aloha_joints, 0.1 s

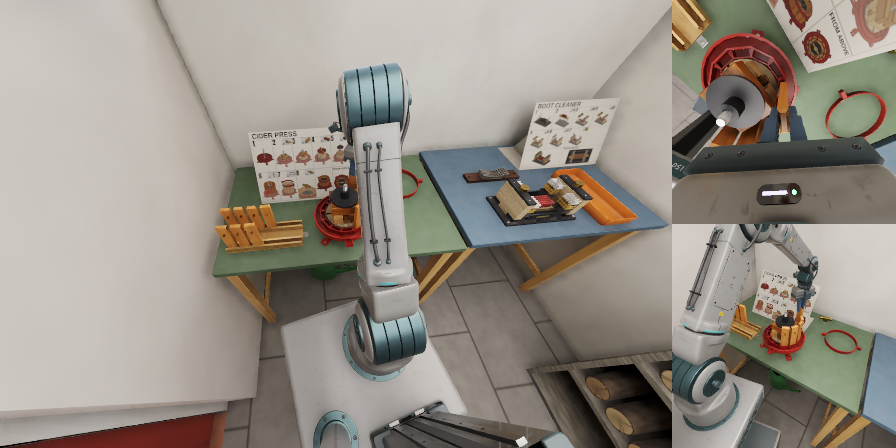R joints 6 35 -14 89 9 57 -70, 599 -148 218, 0 0 -100, 74 -67 1, 13. Torso joints 560. Base. Camera -6 126 763, 57 -19 -80, -32 -95 0
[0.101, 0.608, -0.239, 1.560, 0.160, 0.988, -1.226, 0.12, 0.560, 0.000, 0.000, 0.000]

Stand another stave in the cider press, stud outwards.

[0.100, 0.615, -0.237, 1.568, 0.162, 0.973, -1.224, 0.00, 0.560, 0.000, 0.000, 0.000]
